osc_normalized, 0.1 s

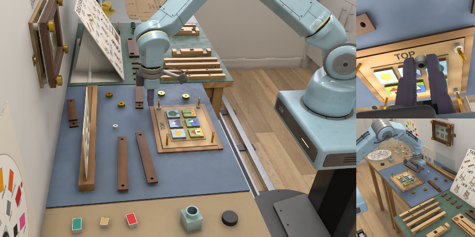R 625 -18 83, 0 0 -100, 1 -100 0, 12. Base. Camera 715 882 640, -16 -81 -56, -99 15 6

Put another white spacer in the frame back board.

[-0.039, 0.140, -0.001, 0.000, 0.000, 0.000, 0.75, 0.000, 0.000, 0.000]
